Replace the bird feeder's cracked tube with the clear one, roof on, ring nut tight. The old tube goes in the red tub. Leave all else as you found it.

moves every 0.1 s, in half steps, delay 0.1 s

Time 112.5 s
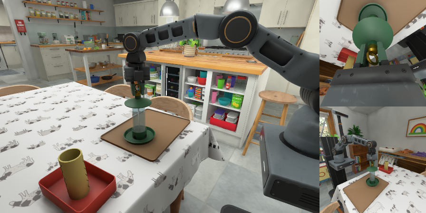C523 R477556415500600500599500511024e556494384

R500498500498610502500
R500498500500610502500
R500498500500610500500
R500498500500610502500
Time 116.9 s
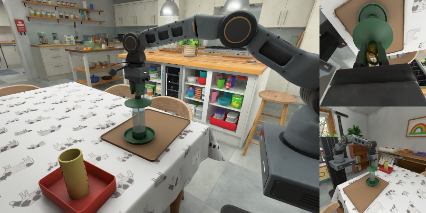C523 R477557415500600500435500576024e556495385

R502496498500566500500
R498496498500558502500
R500496498500548500500
R500496502502528502500
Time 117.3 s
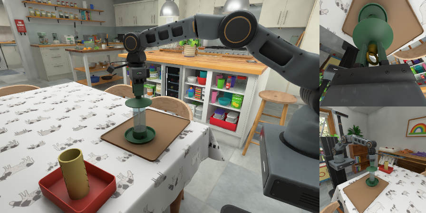C523 R477557415500600499477501597024e556494384

hold
hold
hold
hold
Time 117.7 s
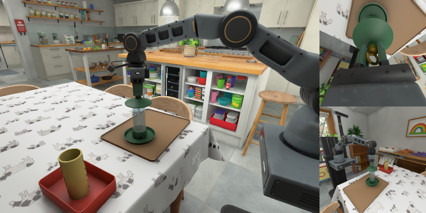C523 R478557415500600500485500599024e556494384

hold
R500492500
hold
R500488500
hold
R500486498
R500484498
R502484500500500500500
R502486500
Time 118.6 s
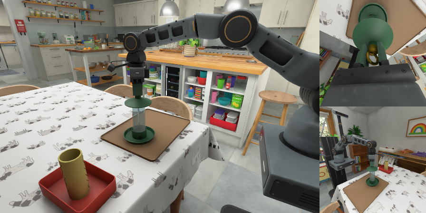C523 R477556415500600500484500599024e556494384

hold
hold
R502490498500488500500
R502490500500476500500
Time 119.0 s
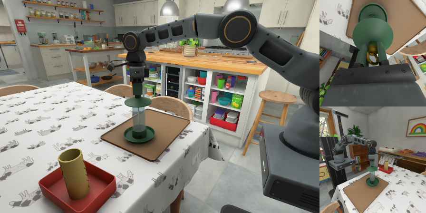C523 R477556415500600500483500599024e556494384

R502490500500464500500
R502490500500454500500
R502490498500444500500
R502490498500440500500
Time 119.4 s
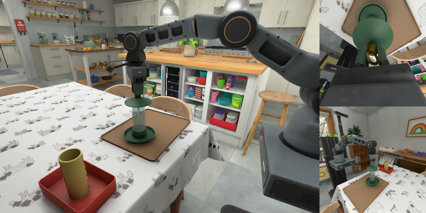C523 R477556415501600500454501589024e556494384

R502490498500440502500
R502488500500446502500
R502488500502458500500
R502490500502470500500
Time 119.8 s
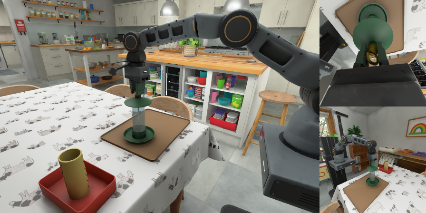C523 R477556415500600499421500562024e556494384

R502494498500482500500
R502496498500492500500
R502496500500496500500
R502496500
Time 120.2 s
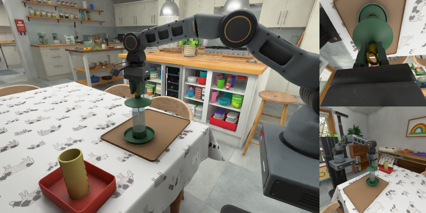C523 R477557415500600500414500552024e556494384

hold
R502496500
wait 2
R502500498
hold
R500502498500502500500
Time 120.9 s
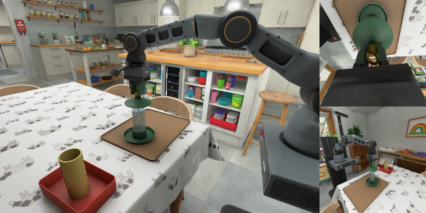C523 R477557415500600500414500551024e556494384

R500504500500506500500
R502504498500508500500
R502504498500510500500
R500500500500498500500
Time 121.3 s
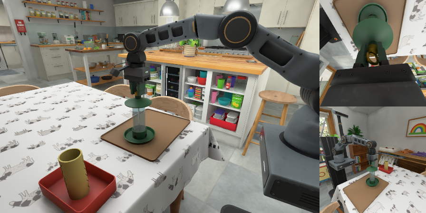C523 R478557415500600499416501554024e556494385

R498500500
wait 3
R500500500500498500518
hold
hold
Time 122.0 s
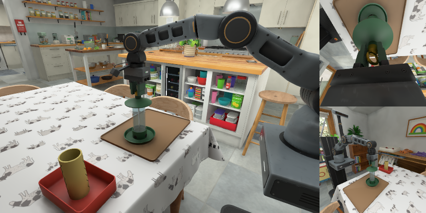C523 R478557415500600499415501553024e556495385

hold
hold
R500500500
R500494500500500500518
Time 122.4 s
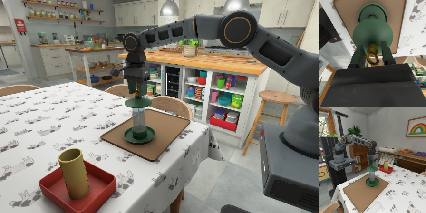C523 R477557415500600499415501552042e556495385

R500478500
R500458500
R500446500
R504442499501500504500
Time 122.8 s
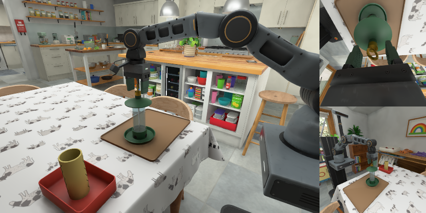C523 R477551415500600499415501552060e556494384

R519444494506500515500
R532452488509500523500
R538460485510500528500
R538470485512500530500
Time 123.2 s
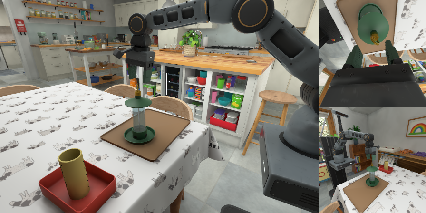C523 R482539413487599504416487552060e569477379

R538474485512500532500
R538476485512500532500
R538480487510500528500
R536484487509500523500
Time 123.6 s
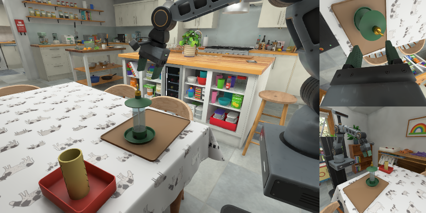C523 R490534410464593513422463550060e587464373

R530486488507500519500
R521490491505500511500
R510496497501500504500
hold
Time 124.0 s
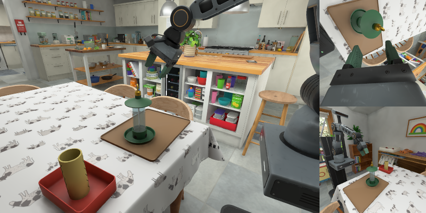C523 R496531408454587517427451548060e595461370

hold
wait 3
R500502500
R498502500
R498502500
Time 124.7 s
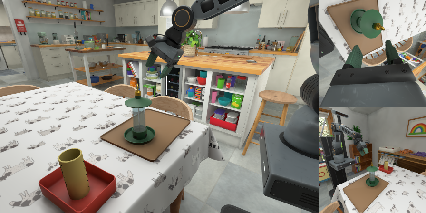C523 R496531408454587517427451548060e594461370

hold
hold
hold
hold
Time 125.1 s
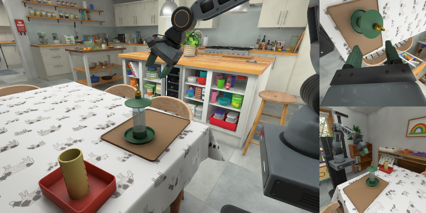C523 R495531408454587517427451548060e594461370

hold
hold
hold
hold
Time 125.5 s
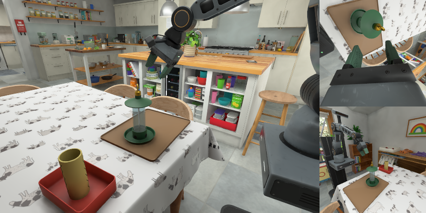C523 R495531408454587517427451548060e594461370

done
